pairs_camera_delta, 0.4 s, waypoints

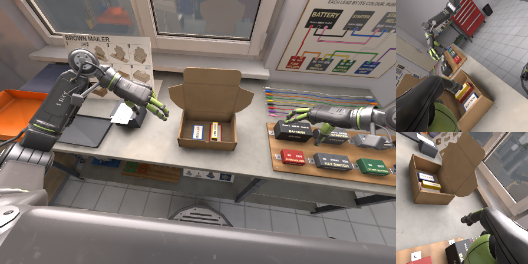R 362 -3 525, -10 48 87, -66 -69 30, 96, tips 15 -12 123, 23 103 125, 6 106 125, -10 40 66, -21 39 59. L -168 -63 536, 21 47 86, -94 -15 32, 96, tips 15 12 123, 24 -106 124, 7 -106 125, -10 -40 65, -21 -39 59. Base. Head 6 56. Camera 592, 0 -56 -83

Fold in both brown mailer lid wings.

R: position x=-1 y=+0 z=+0 rotation rx=-0.5 ry=+0.3 rz=-0.3 thumb thumb_x=+0 thumb_y=+0 thumb_z=+0 index index_x=+0 index_y=+2 index_z=-1 middle middle_x=+0 middle_y=+0 middle_z=+0 ring ring_x=+0 ring_y=+0 ring_z=+0 little little_x=-1 little_y=+0 little_z=+0 | L: position x=+0 y=+0 z=+0 rotation rx=+0.2 ry=-0.4 rz=-0.2 grip=-25 thumb thumb_x=+0 thumb_y=+0 thumb_z=+0 index index_x=-7 index_y=+0 index_z=-1 middle middle_x=-1 middle_y=+61 middle_z=-47 ring ring_x=+0 ring_y=+0 ring_z=+0 little little_x=+0 little_y=+0 little_z=+0 | base forward=+0 left=+0 turn_left=+0.0 | head pan=+0.2 tilt=+0.0
